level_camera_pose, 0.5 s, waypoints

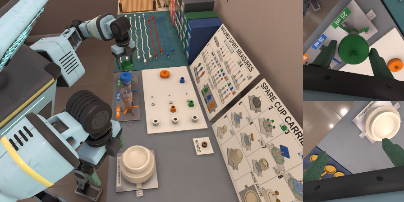R -138 517 279, 0 100 0, 41 0 91, 110. L -158 633 892, -1 100 0, 78 0 63, 66. Base. Camera 755, -3 71 70, 100 4 0
R465629320500600500541500591110 L461658473499600500578500563066 B500500500

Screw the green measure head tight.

L461658473499600500479500598066
